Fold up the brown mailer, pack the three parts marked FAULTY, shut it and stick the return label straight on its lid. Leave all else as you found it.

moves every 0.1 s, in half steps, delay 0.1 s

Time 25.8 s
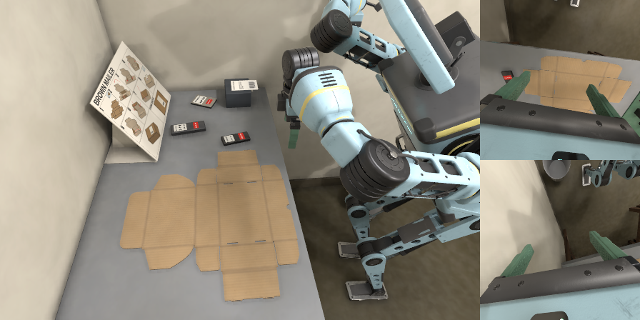C546 R606639548501600499498499400110e570598482 L537644417500600500498500400110e565609348

hold
R500494500e492512509 L500494500
R500482500e484524523 L500480500e496504505
R502466501e481522531 L502462501e494500508
R500454500e486510532 L502452501499500502500e498484509
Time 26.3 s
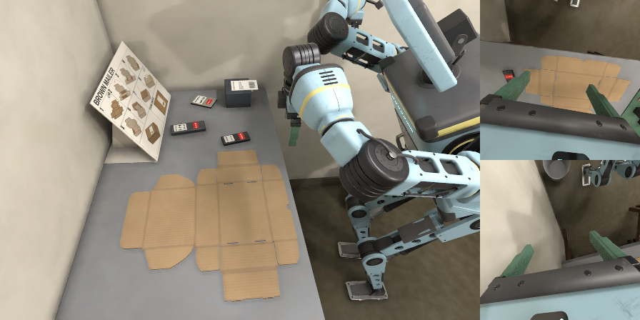C546 R607634548501600500498500400110e567602486 L537639417500600501498501400110e565608349

R501446498499500502500e491498532 L500442500e502470510
R501450498e497492526 L500450500e502468507
R500454500e499488520 L500454500e503468505
R500458500e501488517 L500458500500500500500e505466504
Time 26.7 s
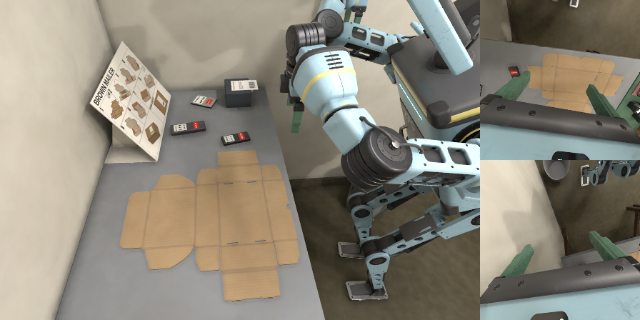C546 R607623548500600499498499400110e566600492 L537628417499600500498500400110e565601351

R500464500e502486510 L500464500e506468502
R497478500e504486498 L500480500e505480504
R497492500501500498500 L497498500500500497500e502500501
L497504500
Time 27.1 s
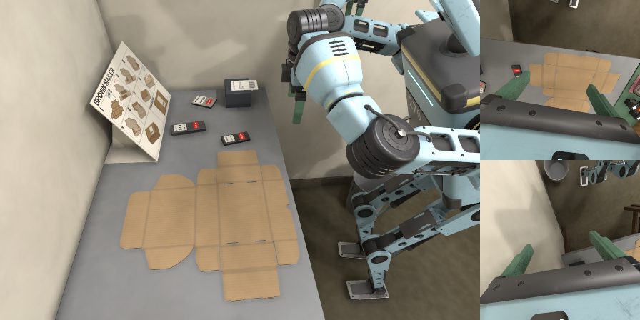C546 R606618548500600500498500400110e567598492 L537622417500600501498501400110e566596352

hold
hold
hold
B501501500
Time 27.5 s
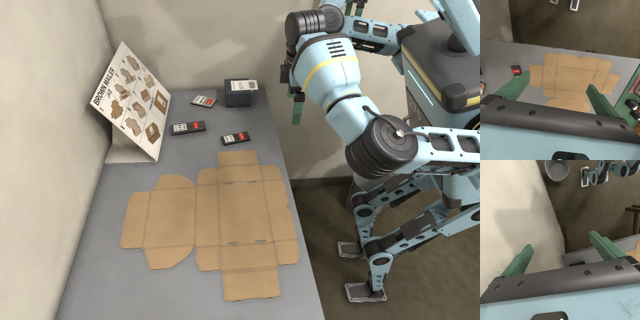C546 R606618548501600500498500400110e567598492 L537623417500600500498500400110e566597352

B505505503
R498500499 B512512507
B520519511
B527526515
